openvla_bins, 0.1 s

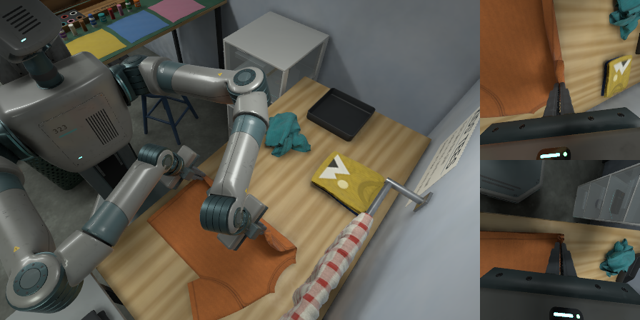R -140 54 918, 31 22 92, 59 -81 0, 4. L 59 196 742, 37 34 87, 60 -79 5, 3. Base. Camera 1608, 0 -57 -82

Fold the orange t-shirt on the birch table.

126 131 127 134 131 126 1 121 138 129 132 132 126 2 128 128 128
